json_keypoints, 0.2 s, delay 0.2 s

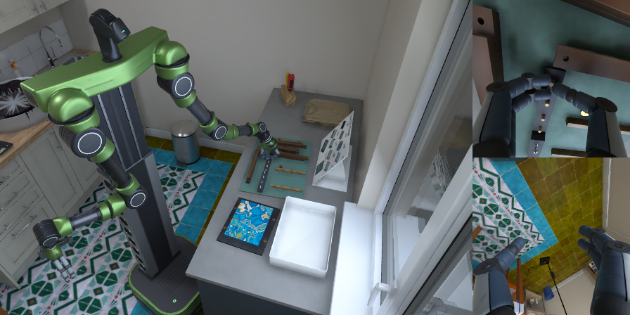R 43 -494 197, 32 -13 -94, 95 0 32, 84, tips 0 -51 146, 12 50 147, -12 50 147. L 237 723 18, 0 0 -100, 87 50 0, 0, tips 0 10 130, 12 -9 131, -12 -6 130. Base. Camera 1065 -599 1443, -47 57 -67, 79 61 -3
{"right": {"points": [5.0, -478.9, 309.4, -6.0, -494.5, 180.0, 92.4, -494.0, 213.3], "thumb": [0.0, -50.9, 145.7], "index": [11.5, 50.2, 147.0], "middle": [-11.5, 50.1, 147.0]}, "left": {"points": [237.6, 723.2, 138.2, 246.1, 728.5, 18.2, 228.7, 718.5, 18.2], "thumb": [0.0, 9.6, 129.8], "index": [11.5, -8.9, 131.4], "middle": [-11.5, -6.3, 130.4]}, "base": [0.0, 0.0, 0.000]}

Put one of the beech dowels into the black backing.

{"right": {"points": [5.0, -478.8, 309.4, -6.2, -494.4, 180.0, 92.6, -493.9, 213.4], "thumb": [0.0, -50.5, 145.8], "index": [11.5, 50.5, 147.0], "middle": [-11.5, 49.8, 146.8]}, "left": {"points": [237.6, 722.9, 146.4, 246.2, 728.2, 26.4, 228.4, 717.9, 26.4], "thumb": [0.0, 9.7, 128.7], "index": [11.5, -7.8, 130.1], "middle": [-11.5, -8.8, 130.5]}, "base": [0.0, -0.1, 0.000]}
